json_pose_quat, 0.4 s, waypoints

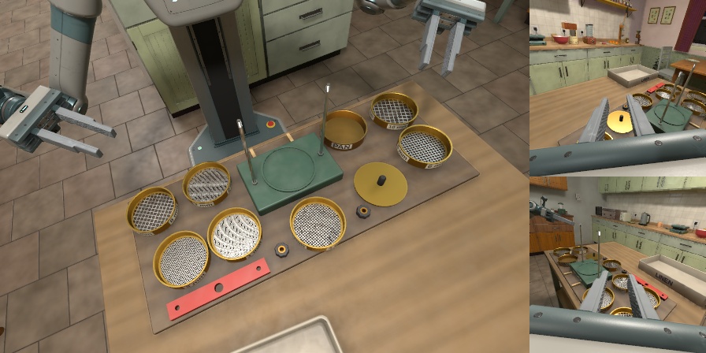R 486 -295 237, 58 77 -24, 79 -61 -4, 39. L 577 388 240, 73 -63 -25, -59 -78 23, 36. Base. Camera 944 -65 644, -53 9 -84, 33 94 -10
{"right": {"position": [0.486, -0.295, 0.237], "rotation": [0.287, -0.713, -0.335, -0.545], "gripper": 0.039}, "left": {"position": [0.577, 0.388, 0.240], "rotation": [0.278, 0.770, -0.184, 0.543], "gripper": 0.036}, "base": [0.000, 0.000, 0.000]}

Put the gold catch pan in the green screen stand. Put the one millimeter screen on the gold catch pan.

{"right": {"position": [0.535, -0.224, 0.180], "rotation": [0.225, -0.777, -0.393, -0.438], "gripper": 0.026}, "left": {"position": [0.559, 0.358, 0.182], "rotation": [0.200, 0.861, -0.183, 0.430], "gripper": 0.026}}
